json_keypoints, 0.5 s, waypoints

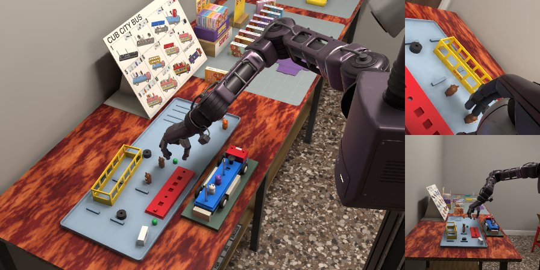R 492 -243 97, 0 0 -100, 100 -9 0, 31, tips 13 18 105, 20 61 106, 5 60 105, -9 35 55, -18 33 50. Base. Camera 332 675 987, 7 -75 -66, -100 -10 0
{"arm": {"points": [492.6, -243.5, 217.5, 467.2, -240.7, 97.5, 517.7, -245.5, 97.4], "thumb": [12.5, 17.6, 104.8], "index": [19.6, 61.4, 105.7], "middle": [4.9, 60.5, 105.2], "ring": [-8.5, 34.7, 54.8], "little": [-17.6, 32.9, 49.6]}, "base": [0.0, 0.0, 0.000]}

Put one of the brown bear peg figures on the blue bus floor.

{"arm": {"points": [546.0, -286.1, 185.4, 520.9, -281.3, 65.4, 571.3, -291.4, 65.4], "thumb": [12.5, 18.1, 104.8], "index": [19.6, 61.3, 105.6], "middle": [4.9, 60.6, 105.1], "ring": [-8.5, 34.0, 55.4], "little": [-18.2, 33.1, 49.1]}, "base": [-0.1, 0.0, 0.000]}
